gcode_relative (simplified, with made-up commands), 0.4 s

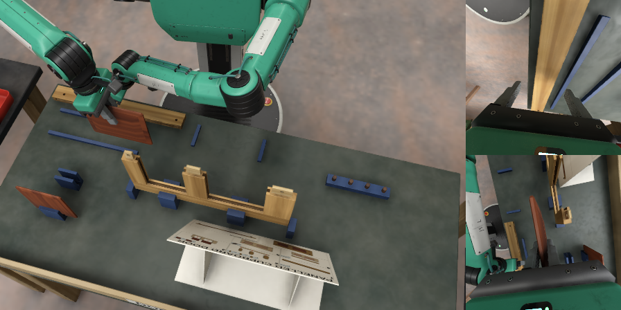R 533 -179 297, 4 25 -97, 99 -16 0, 15. L 318 -285 58, -7 -42 -91, 99 -16 0, 92. Base. Camera 1111 188 1244, -47 -6 -88, -11 99 -1

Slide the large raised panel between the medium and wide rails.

T1 G91 G1 X-5.0 Y84.6 Z34.1 A-0.2 B0.0 C-0.1 S0.0
